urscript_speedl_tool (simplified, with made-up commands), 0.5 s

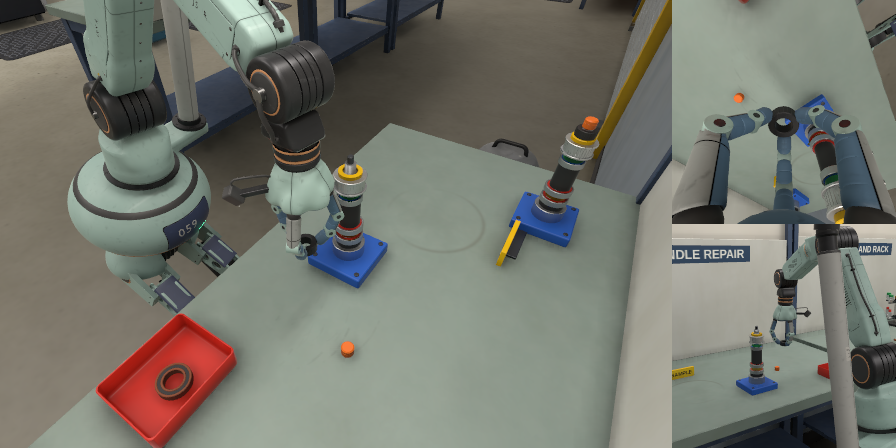R -50 431 421, 0 100 0, 19 0 98, 30, tips 0 -23 146, 19 11 146, -20 12 145. Base. Camera 597, 0 68 73, 100 0 0

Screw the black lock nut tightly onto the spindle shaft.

speedl(in_tool([-0.048, 0.113, -0.179, 0.00, 0.01, -1.25]), a=5)
rq_move(228)
set_thumb([0.000, 0.000, 0.000])
set_index([0.000, 0.000, 0.000])
set_middle([0.000, 0.000, 0.000])
set_base([0.000, 0.000, 0.000])
